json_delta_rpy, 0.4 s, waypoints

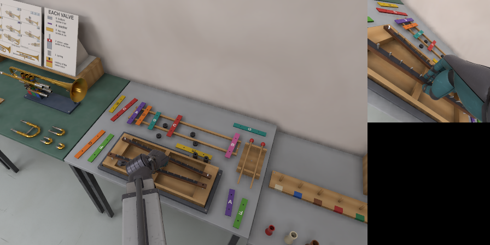R 426 457 75, 1 1 -100, 93 37 1, 10, tips 14 33 122, 23 59 122, 5 59 123, -8 29 64, -17 31 56. Base. Camera 111 7 1000, 47 44 -76, 69 -73 1

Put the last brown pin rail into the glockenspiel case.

{"arm": {"position": {"x": 1.1, "y": -0.8, "z": -1.1}, "grip": 0.00, "thumb": {"thumb_x": 3.0, "thumb_y": 22.8, "thumb_z": -9.8}, "index": {"index_x": -1.3, "index_y": -8.4, "index_z": -2.1}, "middle": {"middle_x": 0.5, "middle_y": -11.3, "middle_z": -4.9}, "ring": {"ring_x": -0.2, "ring_y": 0.2, "ring_z": -1.1}, "little": {"little_x": 0.4, "little_y": 0.0, "little_z": 0.7}}, "base": {"forward": 0.0, "left": -0.1, "turn_left": 0.0}}
